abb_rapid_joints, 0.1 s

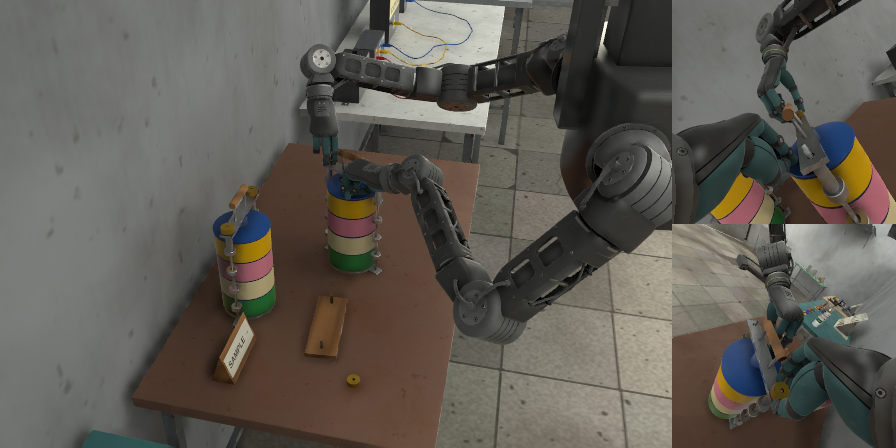R joints 49 37 -31 74 87 -101 -77, 568 -274 275, 1 0 -100, -17 99 0, 22, tips 15 27 125, 24 65 125, 6 63 126, -10 40 66. L joints 36 7 -67 101 -9 -57 50, 509 -171 238, 40 -26 -88, -75 45 -48, 0, tips 18 -51 119, 28 -52 126, 7 -48 124, -10 -44 55. Torso joints 408. Base. Camera 431 1193 1125, 7 -81 -58, -100 -8 -1
T_ROB_R: MoveAbsJ [49.1,37.4,-30.7,74.4,87.0,-101.0,-76.7], vmax, fine, tool0;
T_ROB_R: g_MoveTo 22.3;
T_ROB_R: Set_thumb [14.9,26.5,124.8];
T_ROB_R: Set_index [23.9,64.8,125.3];
T_ROB_R: Set_middle [5.9,63.0,125.7];
T_ROB_R: Set_ring [-9.9,40.1,66.0];
T_ROB_L: MoveAbsJ [35.7,7.5,-66.7,100.6,-8.6,-57.4,49.8], vmax, fine, tool0;
T_ROB_L: g_MoveTo 0.0;
T_ROB_L: Set_thumb [18.0,-51.0,118.7];
T_ROB_L: Set_index [28.1,-52.3,126.2];
T_ROB_L: Set_middle [6.8,-47.8,124.0];
T_ROB_L: Set_ring [-10.0,-43.9,54.6];
Set_torso [407.9];
Set_base [0.0,0.0,0.0];

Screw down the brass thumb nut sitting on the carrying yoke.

T_ROB_R: MoveAbsJ [49.1,37.4,-30.7,74.4,87.0,-101.1,-76.0], vmax, fine, tool0;
T_ROB_R: g_MoveTo 7.2;
T_ROB_R: Set_thumb [14.9,33.5,123.8];
T_ROB_R: Set_index [23.8,63.8,125.3];
T_ROB_R: Set_middle [5.9,62.0,124.7];
T_ROB_R: Set_ring [-9.9,40.1,65.6];
T_ROB_L: MoveAbsJ [35.4,7.1,-67.6,99.3,-8.4,-57.7,49.5], vmax, fine, tool0;
T_ROB_L: Set_thumb [14.0,-42.1,120.7];
T_ROB_L: Set_index [24.1,-50.3,125.2];
T_ROB_L: Set_middle [4.8,-49.8,125.0];
T_ROB_L: Set_ring [-10.0,-44.8,52.9];
Set_torso [407.1];
Set_base [0.0,-0.2,0.0];
